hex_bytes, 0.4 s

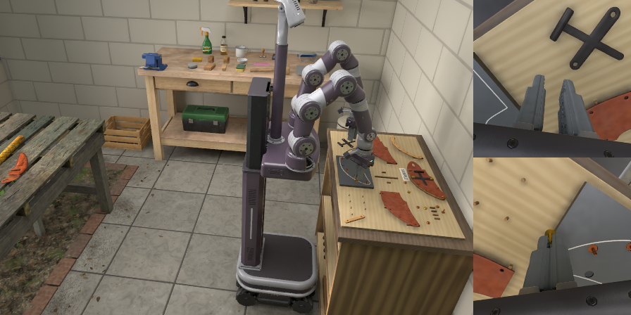R 565 1018 1476, 1 100 -1, -52 2 85, 3. L 620 1008 1826, 0 100 0, 75 0 66, 20. Base. Camera 1097, 0 53 85, 100 -1 0

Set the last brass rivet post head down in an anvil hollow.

5C8C797E97F67FA803FFF804802801800800800C87800800800
